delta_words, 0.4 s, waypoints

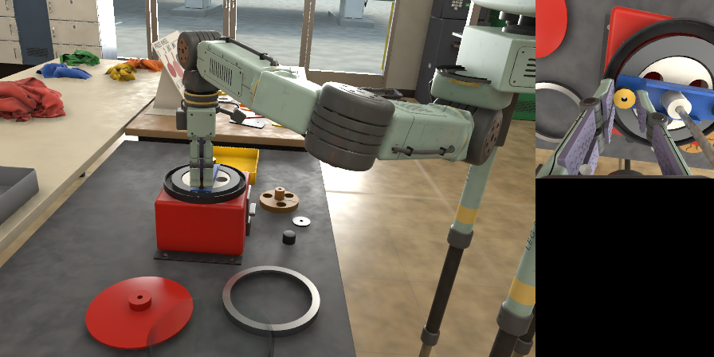R -113 377 820, 0 100 0, -13 0 99, 23. Base. Camera 554, 2 42 91, 100 -6 0

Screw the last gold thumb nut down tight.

R cw 51 close 10 B500500500
